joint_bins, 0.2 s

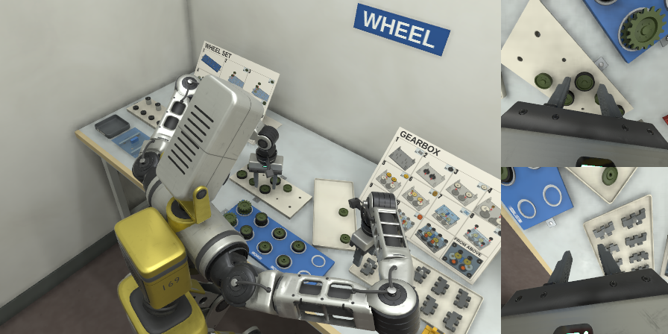R joints 124 56 -122 109 -74 82 -46, 416 -265 121, 0 0 -100, 100 5 0, 48. L joints 114 40 -124 110 102 -67 108, 414 169 46, 0 0 -100, -71 70 0, 51. Torso joints 321. Base. Camera -215 -588 1045, 44 59 -68, 80 -60 0

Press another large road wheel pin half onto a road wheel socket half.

128 128 128 128 128 128 128 112 122 127 126 127 122 133 130 117 128 128 128 128
